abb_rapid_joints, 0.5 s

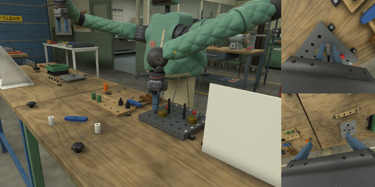R joints 107 48 -85 104 -75 104 -122, 737 -228 363, 0 0 -100, 0 -100 0, 110. L joints -40 112 23 118 97 -65 -19, 628 487 58, 0 -1 -100, -84 -55 0, 23. Torso joints 663. Base. Camera 1212 1075 382, -61 -73 -31, -77 64 1
T_ROB_R: MoveAbsJ [106.7,48.2,-85.0,104.1,-75.0,103.8,-121.8], vmax, fine, tool0;
T_ROB_R: g_MoveTo 110.0;
T_ROB_L: MoveAbsJ [-40.4,112.0,23.3,117.6,96.5,-65.1,-18.8], vmax, fine, tool0;
T_ROB_L: g_MoveTo 22.8;
Set_torso [662.9];
Set_base [0.0,0.0,0.0];

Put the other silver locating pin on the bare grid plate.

T_ROB_R: MoveAbsJ [106.6,48.1,-85.0,103.9,-75.0,103.8,-121.9], vmax, fine, tool0;
T_ROB_L: MoveAbsJ [-41.8,112.4,23.1,117.3,95.9,-63.7,-18.6], vmax, fine, tool0;
T_ROB_L: g_MoveTo 0.0;
